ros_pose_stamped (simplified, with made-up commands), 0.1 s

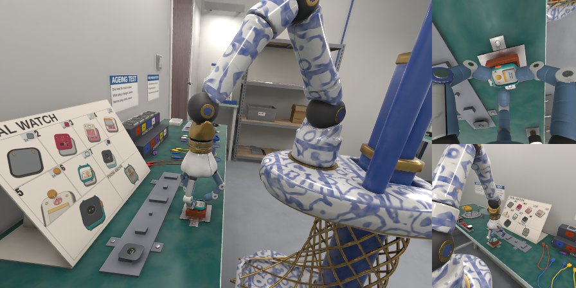R 401 243 837, -1 0 -100, -80 61 1, 36, tips 0 -27 132, 23 13 132, -22 12 132. Camera 298 702 1170, 14 -93 -33, -98 -18 9
pose: {position: {x: 0.4012, y: 0.2431, z: 0.8369}, orientation: {x: 0.444, y: -0.896, z: -0.003, w: 0.001}}
gripper: {position: 0.0361}
thumb: {thumb_x: 0.0000, thumb_y: -0.0272, thumb_z: 0.1319}
index: {index_x: 0.0226, index_y: 0.0131, index_z: 0.1319}
middle: {middle_x: -0.0215, middle_y: 0.0122, middle_z: 0.1318}

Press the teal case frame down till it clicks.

pose: {position: {x: 0.4007, y: 0.2451, z: 0.8337}, orientation: {x: 0.331, y: -0.944, z: 0.001, w: 0.002}}
gripper: {position: 0.0278}
thumb: {thumb_x: 0.0000, thumb_y: -0.0232, thumb_z: 0.1329}
index: {index_x: 0.0192, index_y: 0.0107, index_z: 0.1323}
middle: {middle_x: -0.0180, middle_y: 0.0101, middle_z: 0.1326}
